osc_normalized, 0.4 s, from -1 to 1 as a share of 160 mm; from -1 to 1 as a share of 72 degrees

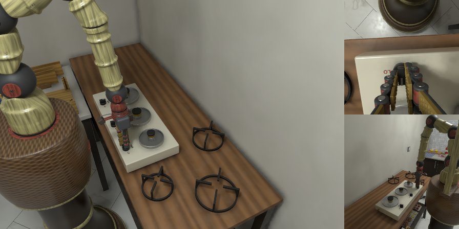R 355 -16 107, 0 0 -100, -18 98 0, 11. Base. Camera 339 -890 1008, 20 73 -66, 96 -27 -1

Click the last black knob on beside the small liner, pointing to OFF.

[0.000, 0.000, 0.000, 0.000, 0.000, 0.000, 0.62, 0.000, 0.000, 0.000]
